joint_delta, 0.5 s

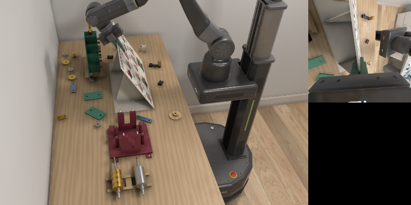R joints 6 45 68 5 97 86, 522 -92 222, -49 14 -86, -87 1 50, 3. Torso joints 487. Base. Camera 637 1260 1097, -15 -73 -67, -98 19 2

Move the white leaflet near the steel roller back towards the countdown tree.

R500501498500502500533 B500500500
